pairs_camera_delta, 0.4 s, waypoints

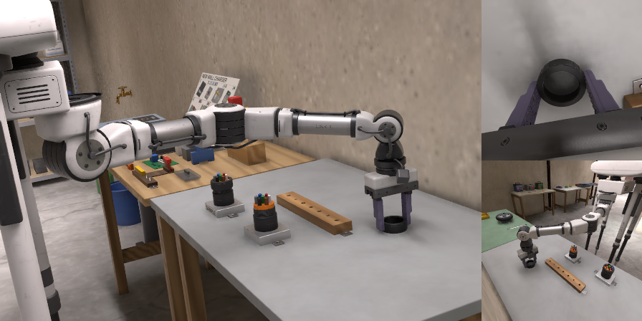R 349 140 1417, 12 96 26, -94 19 -27, 57. Base. Camera 1408, -11 -96 -25

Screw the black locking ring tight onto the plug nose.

position x=-3 y=-26 z=-7 rotation rx=+0.0 ry=+0.0 rz=-0.1 grip=-11 | base forward=+0 left=+0 turn_left=+0.0
